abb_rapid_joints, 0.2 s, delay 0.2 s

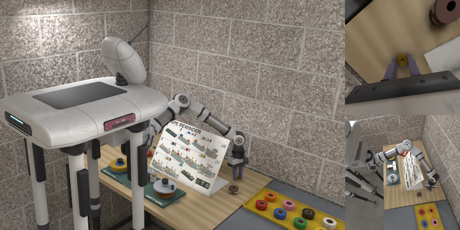R joints -12 110 126 85 56 54 53, 772 -231 15, -3 -12 -99, -96 29 -1, 28. Torso joints 643. Base. Camera -681 -1042 996, 69 62 -36, 68 -73 3
MoveAbsJ [-12.2,110.5,126.3,84.5,55.9,54.1,52.8], vmax, fine, tool0;
g_MoveTo 28.2;
Set_torso [643.1];
Set_base [0.0,0.0,0.0];

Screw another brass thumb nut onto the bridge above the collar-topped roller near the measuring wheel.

MoveAbsJ [-15.7,110.6,118.7,85.4,59.2,60.5,50.8], vmax, fine, tool0;
g_MoveTo 0.5;
Set_base [-0.2,0.1,0.0];
